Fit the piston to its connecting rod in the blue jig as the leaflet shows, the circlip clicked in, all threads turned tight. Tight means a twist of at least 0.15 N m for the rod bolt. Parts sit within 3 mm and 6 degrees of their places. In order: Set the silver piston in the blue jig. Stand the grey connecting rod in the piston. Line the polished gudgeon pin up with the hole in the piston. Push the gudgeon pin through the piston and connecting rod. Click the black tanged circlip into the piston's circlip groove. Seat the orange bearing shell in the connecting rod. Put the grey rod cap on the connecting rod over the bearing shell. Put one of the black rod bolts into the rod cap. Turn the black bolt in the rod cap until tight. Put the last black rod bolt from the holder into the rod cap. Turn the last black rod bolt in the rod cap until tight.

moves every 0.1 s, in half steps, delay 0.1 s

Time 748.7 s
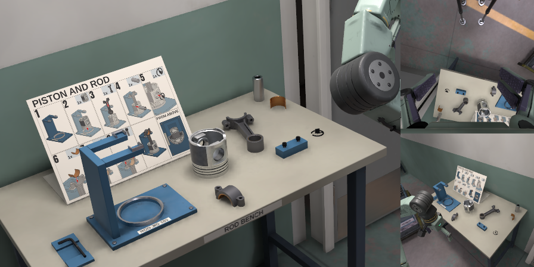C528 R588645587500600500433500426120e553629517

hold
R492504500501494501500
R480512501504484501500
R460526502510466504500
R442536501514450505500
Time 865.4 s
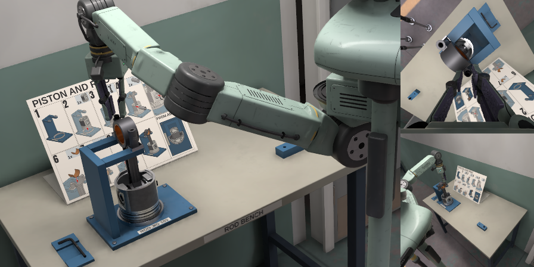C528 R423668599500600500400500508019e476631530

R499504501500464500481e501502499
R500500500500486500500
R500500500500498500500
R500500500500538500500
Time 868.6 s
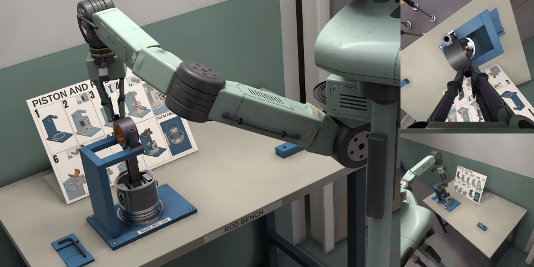C528 R423669599500600500400500495016e477630530

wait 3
R500500500500496500484
R500500500500500500500
R500500500500538500500
R500500500500584500500
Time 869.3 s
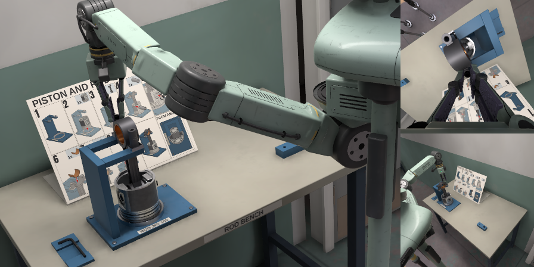C528 R423669599500600500400500497011e477630530

R500502500500606500500
R501502499500612500500
R501502499500610500500
R500502500500606500500
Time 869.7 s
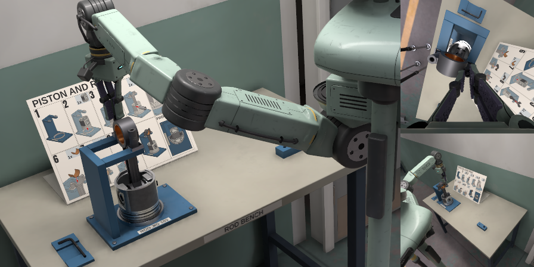C528 R423669599500600500418500558009e474634529

R500502500500568500500
R500502500500528500500
hold
hold
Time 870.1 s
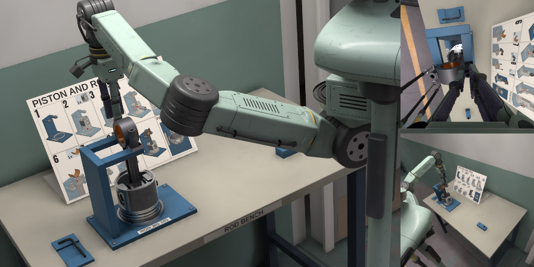C528 R423669599500600500456500590010e473637530

R503502500500530500500
R503502500500560500500
R503502500500572500500
R503502500499570499500
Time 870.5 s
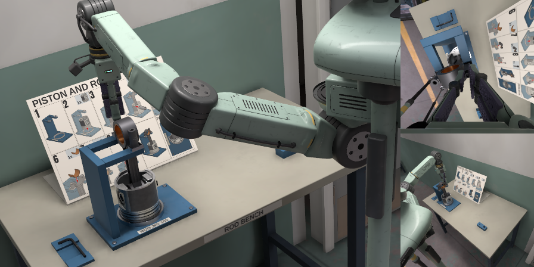C528 R423669599499600500481499598011e473638529

R504502498499546499500
hold
hold
hold
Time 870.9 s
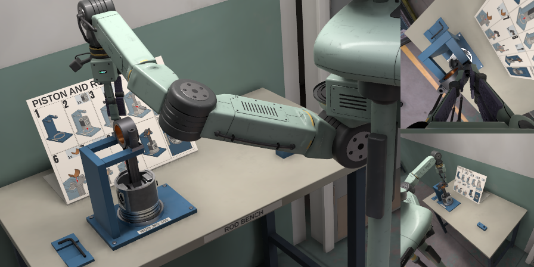C528 R423669599499600500507500600010e472639530

R501502499500530497500
R501502499500554497500
R500502500500542500500
R501502499
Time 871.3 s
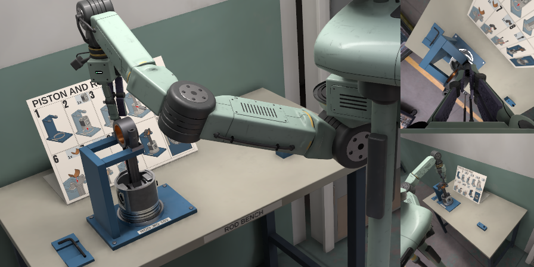C528 R423669599500600500529499596009e471640530

R501502499500506500500
hold
hold
R501502499500514500500
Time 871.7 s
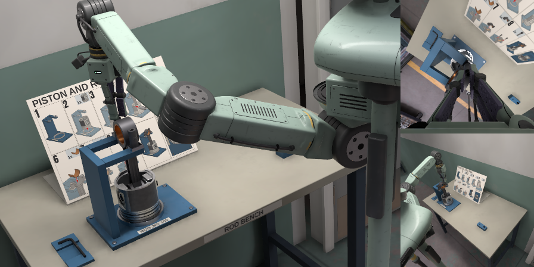C528 R423669599500600500533500594009e471640530

R501502499500528500510
R501502499500528500506
R501502499499518499500
R503496500
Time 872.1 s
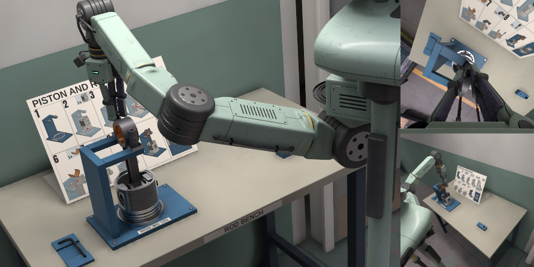C528 R423669599500600501547500588015e471641530

R503488500
R500490500500500500500
R500496500
hold
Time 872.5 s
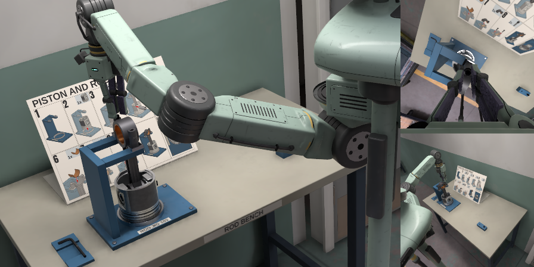C528 R423667599500600500549500587015e471640530

hold
R501478501e500498506
R507460504500500500513
R538460521
R575476539
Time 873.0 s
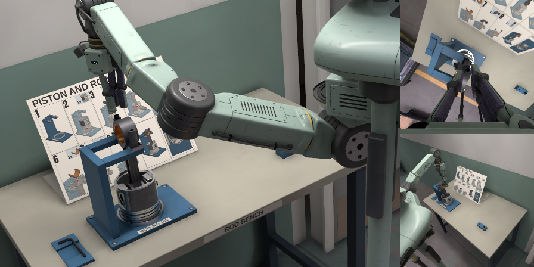C528 R424663599500600500549500587016e471639532

R600498554
R610516558
R611532559
R613540561501498499500
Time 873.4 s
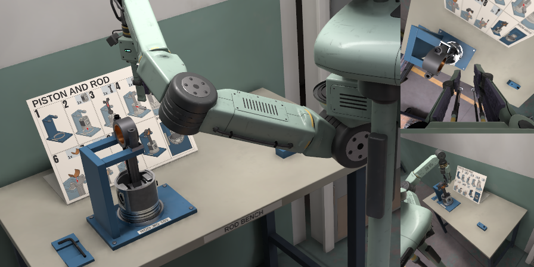C528 R445663610499600500549501587028e472637532

R613544561
R610548558
R607552558
R606554557500498497500
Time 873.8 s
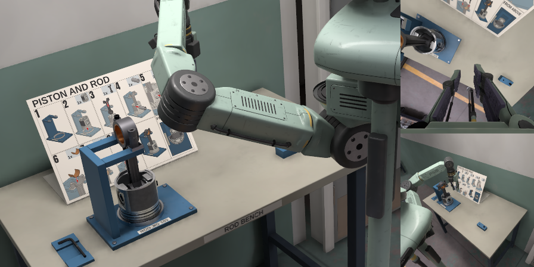C528 R468672622499600500548500588028e471637535

R604554555
R606558557e491504560
R604560555e490510567
R601564555e482536579
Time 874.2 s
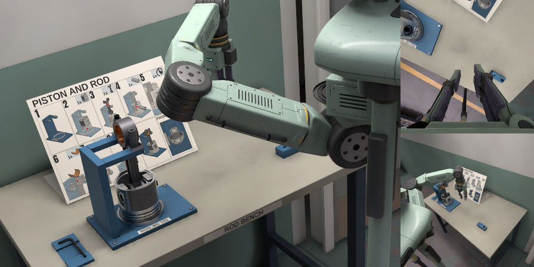C528 R487682632500600499547501588028e470636546

R600566554501498499500e485540587
R600568554e495528591
R598568553e507514590
R595570550e512514590
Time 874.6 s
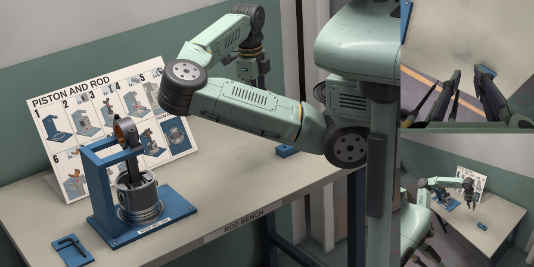C528 R508696644500600499547501589028e468642564

R595578550e517520594
R588580549
R577574541503498500500
R558562532
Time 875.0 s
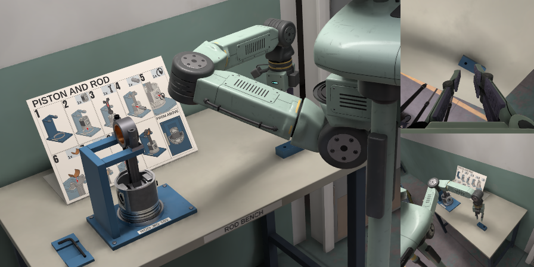C528 R530713655500600499546501589028e472646584

R539546522
R525532515501500499500
R512516508
hold
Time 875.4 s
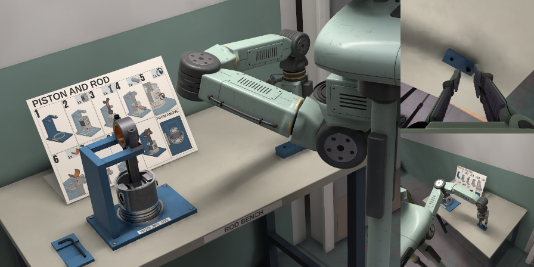C528 R537722659500600500546500589028e475649594

hold
hold
R501516499
R501532499
R501538499
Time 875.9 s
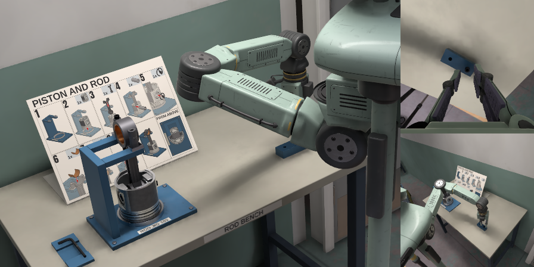C528 R537723659500600500546500589028e475650594

R500532500500500500472
R500520500
hold
hold
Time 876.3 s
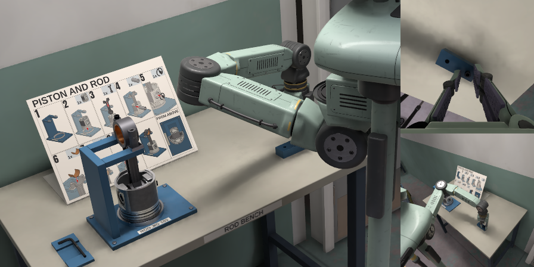C528 R538730659500600500546500589027e475653596

R500500500
hold
hold
hold
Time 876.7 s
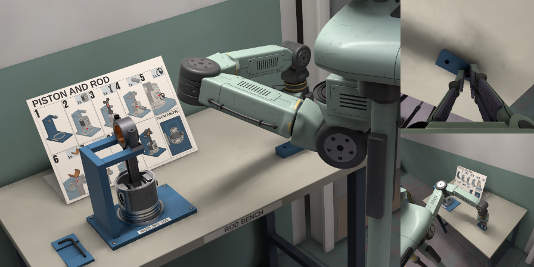C528 R538730659500600500546500589011e475653596

hold
R500478500
R499456499
R488434492500502500500
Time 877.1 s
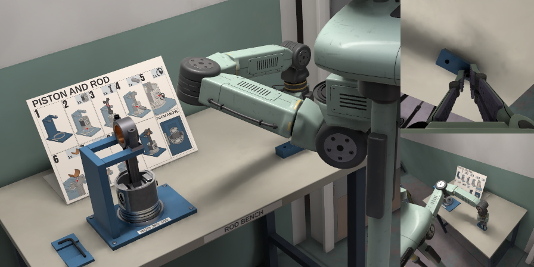C528 R538729659500600500546500589010e475652595

R475422483500506500500
R455414466500512500500e481474439
R436412452499516501500
R424418441497518500500
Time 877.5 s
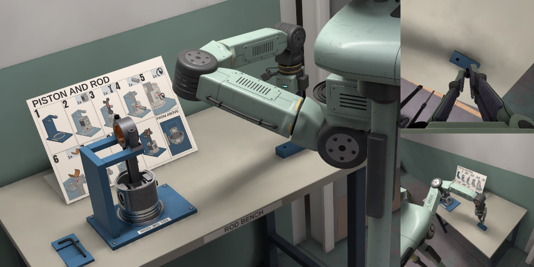C528 R534716657500600501548499588010e473646587

R418420438497518500500
R414424437497520500500
R414428437497520500500
R411432434497520500500e489506408
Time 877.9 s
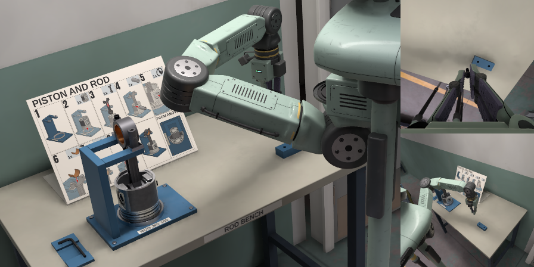C528 R516696643500600501561499580010e468642567

R411434434499520501500e492512411
R411438434499520501500
R410440433499522501500e509492416
R408442432497522500500e518480416
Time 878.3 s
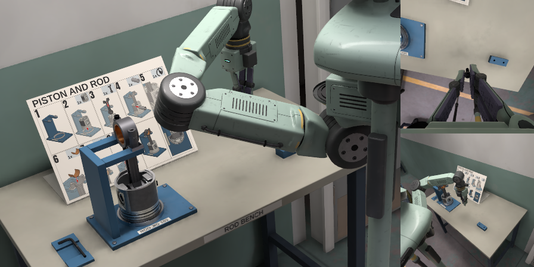C528 R498682630500600501571499570010e467644548

R408442432497520500500e521480424
R408444432499520501500e527476427
R407448430499522501500e527478435
R407450430499522501500e532472442
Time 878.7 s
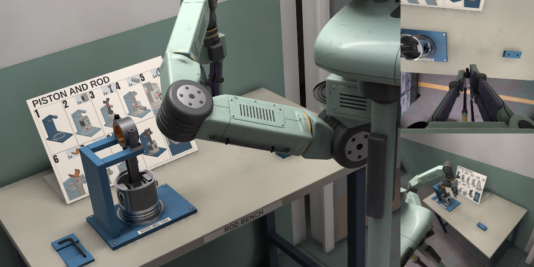C528 R481671617501600500580500560010e471640531

R402452429500522500500e525484452
R401456428500522500500e528478458
R399460426499522501500e523484467
R401466425499522501500e515492478
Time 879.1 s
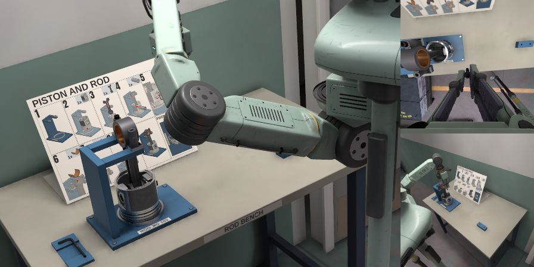C528 R462661603501600500589499546010e476636520

R402476426499524501500e509498484
R411498434499522501500e506502484
R427514446500518503500e504508484
R455532469e505506483
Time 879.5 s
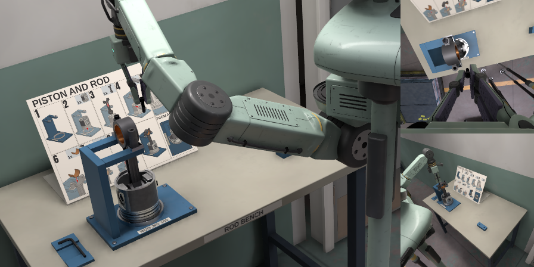C528 R440655586501600500596499529010e479635516

R483538489499504501500e512496484
R496526499e511488491
R500510500e505496494
hold
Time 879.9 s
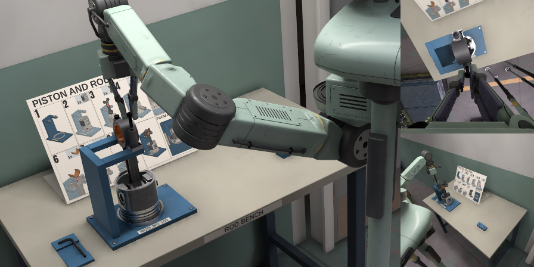C528 R434661582500600499597500525010e480635514

hold
R499506501
R499512501
R499520501
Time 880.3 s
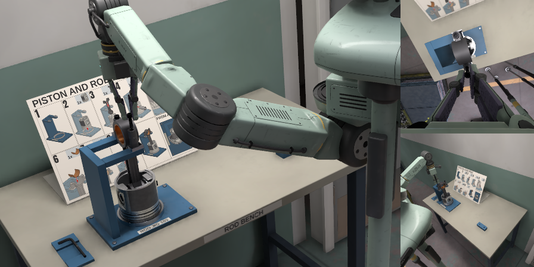C528 R434661582500600500597500525010e480635513

R500524500
R500526500
R500524500501506501500
R500516500501544501500
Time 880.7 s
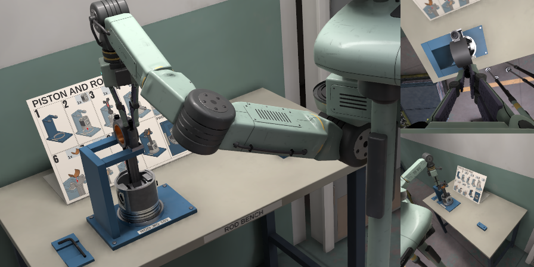C528 R434666582500600500597500525010e480638512

R500506500500588500500e494512500
R500500500499610499500e497504503
R500500500500614500500e501494501
R500500500500614500500e501496501
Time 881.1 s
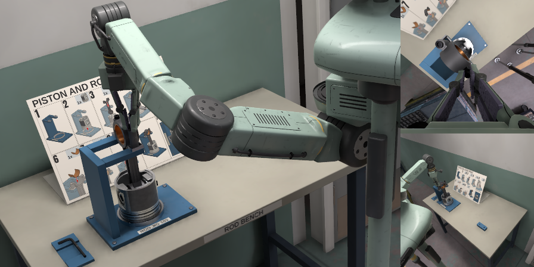C528 R434668582500600500599500484010e479640512

R500500500500614500500e499502501
R501500501500614500500e500498500
R501500501500614500500
R501500501500612500500e501498499
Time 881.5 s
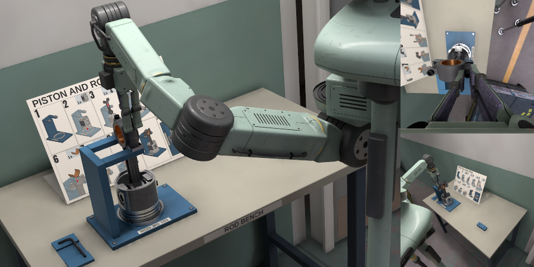C528 R434668583500600500546500411010e479640512

R500500500500616500500e500502500
R501500499500612500500
R501500499500610500500e499506499
R500500500500574500500e506488500
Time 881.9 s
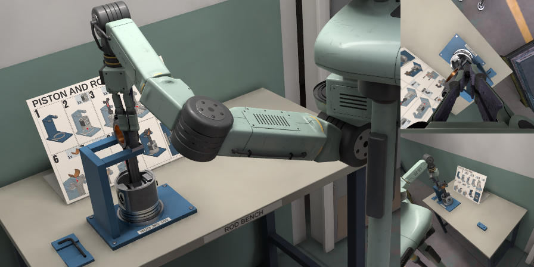C528 R434668583500600500467500406010e478641512

R500500500500534500500
R500500500500510500500
hold
hold
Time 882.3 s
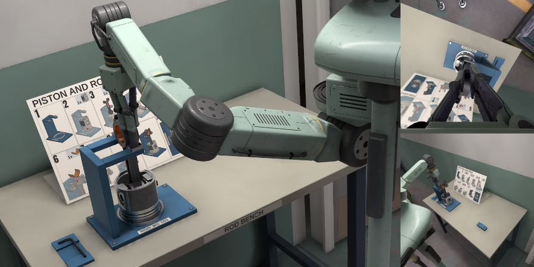C528 R434668583500600500437500422010e479640512

R500494500500456500510
R500490500500408500509
R500490500500386500500
R499496499501384501500e523460499
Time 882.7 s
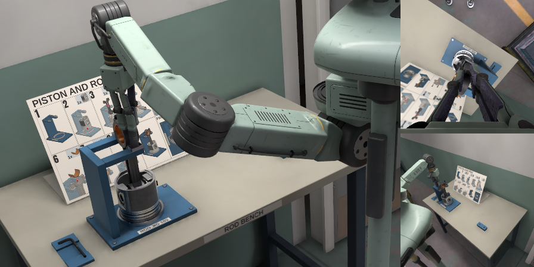C528 R434667583500600500463500407018e480637512

R499500499500384500500
R500500500500386500500e510484501
R500500500500386500500
R499500499500386500500e500502497
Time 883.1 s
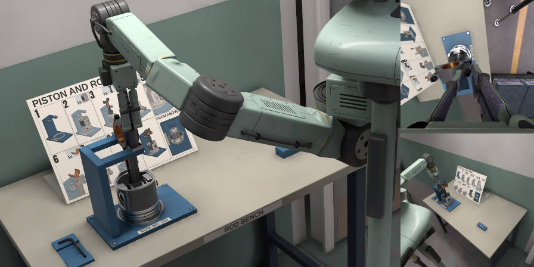C528 R434667583500600500535500406019e484631512

R500498497500386500500
R500500500501384501500e497506497
R500500500500384500500e499504499
R500502500500386500500e496508499
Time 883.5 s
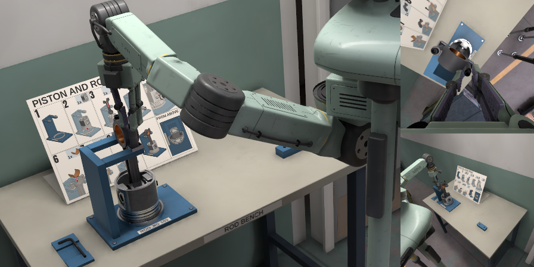C528 R434667582500600500596500472019e484630512

R500500500500386500500e503498500
R501500499500384500500e501502499
R501498499500384500500e503496500
R500498500500386500500e500498500
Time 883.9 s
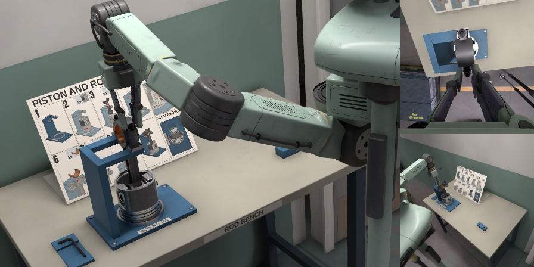C528 R434667582500600500586500552019e484631512

R500500500500386500500e497504500
R501500501500384500500e499502499
R501500501500384500500e500500500
R501500501500384500500e503496500
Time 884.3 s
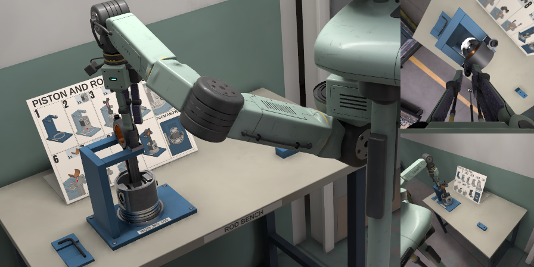C528 R434667582500600500531500595019e484631511

R500502500500384500500e500500500
R500500500500384500500e501496501
R500500500500386500500e496506502
R501500501500386500500e501498501
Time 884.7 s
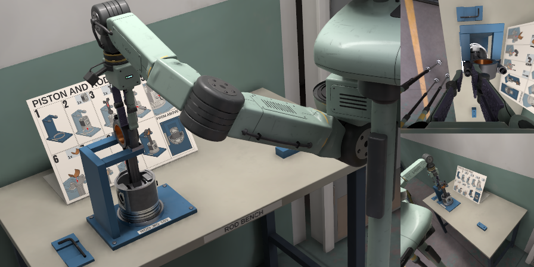C528 R434667582500600500442500581019e484630511

R501500501500386500500e497502500
R500500500500394500500
R499502501500432500500e501494501
hold
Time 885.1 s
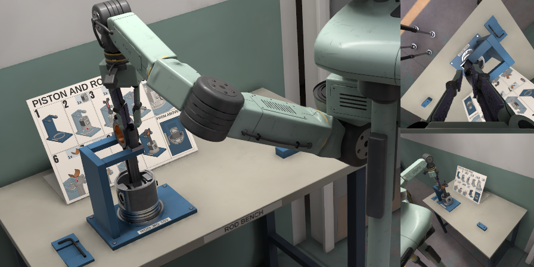C528 R434667583500600500401500514019e484630511

R500500500
R500500500500500500500
hold
hold
R500500500500496500481
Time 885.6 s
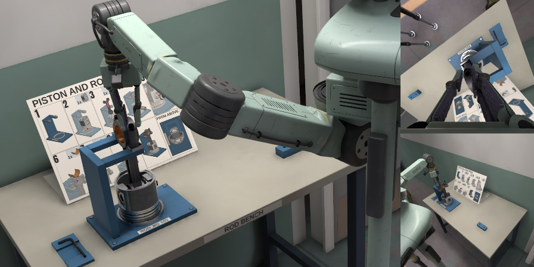C528 R434667583500600500400500502019e485630512

R500500500500500500500
R500500500500542500500
R501500499500592500500
R500500500501620499500
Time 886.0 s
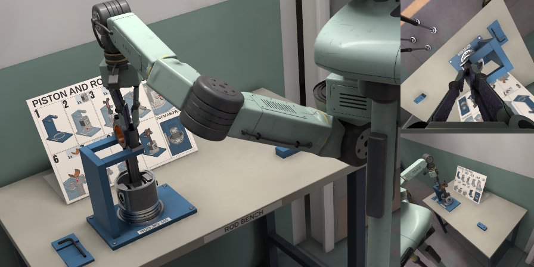C528 R434667582500600500402500520011e484630511

R500500500500624500500
R500500500500626500500
R500500500500624500500e487524502
R500500500501626499500e493514502
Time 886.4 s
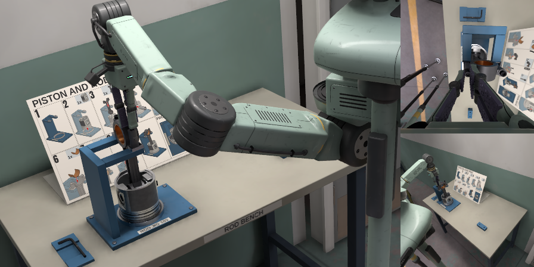C528 R434667582500600500444500583010e480638511

R500500500500622500500e500502500
R500500500500626500500e500502500
R500500500500624500500e500498500
R500500500500624500500e499500501
